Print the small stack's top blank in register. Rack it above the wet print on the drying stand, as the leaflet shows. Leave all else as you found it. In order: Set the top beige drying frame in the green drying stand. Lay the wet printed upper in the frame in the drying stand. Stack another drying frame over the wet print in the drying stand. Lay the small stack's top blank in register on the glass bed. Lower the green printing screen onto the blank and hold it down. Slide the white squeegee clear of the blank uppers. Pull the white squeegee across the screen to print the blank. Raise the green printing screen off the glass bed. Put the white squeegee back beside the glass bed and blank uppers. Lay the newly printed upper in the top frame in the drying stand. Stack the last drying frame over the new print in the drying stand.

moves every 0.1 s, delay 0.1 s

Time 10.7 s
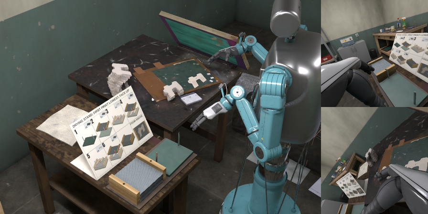C537 R579795751447511416426542553096t515488623i521606624m504606625e669802726 L548808634461589524570512570096t515512623i521394624m504394625e615805584

hold
R500501500
R501506502502502499500
R502513504505505497500e512499499
R504521507508507495500e521497500
R508529509511509493500e527494500
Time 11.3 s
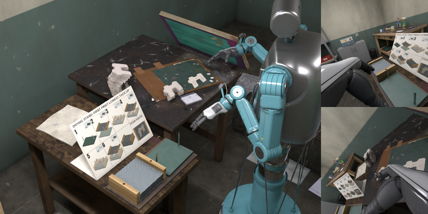C537 R580799752444517419430541558096t515488623i521606624m504606625e674802726 L548808633461589524570512570096t515512623i521394624m504394625e615805584

R512534510515511493500e533492498
R516537510519511493500e539489498
R521538509523509493500e542485499
R525535505525506494500e544481499
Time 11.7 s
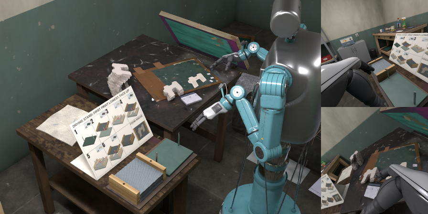C537 R585814757436541435443532576096t515488623i521606624m504606625e690797725 L548808633461589524570512570096t515512623i521394624m504394625e615805584

R528530499527503496500e544477499
R529524491528499498500e544473499
R529516482527495501500e541469500
R528509473524491503500e538467502
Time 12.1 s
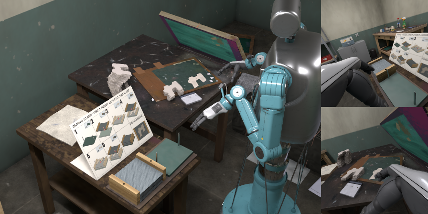C537 R597827756437565458446502584096t515488623i521606624m504606625e708786725 L548808634461589524570512570096t515512623i521394624m504394625e615805584

R527503465521488505500e533466504
R526497460518486507500
R524492457514485509500
R522490458510486509500
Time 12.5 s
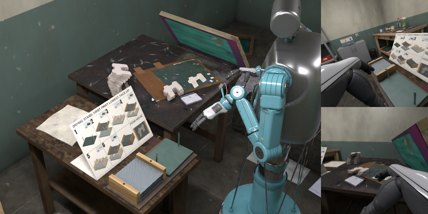C537 R608828741438572468433473570096t515488623i521606624m504606625e720772726 L548808634461589524570512570096t515512623i521394624m504394625e615805584

R519489462506487508500
R515490468503489506500e509480507
R511492477502492505500e506486504
R507495486501496503500
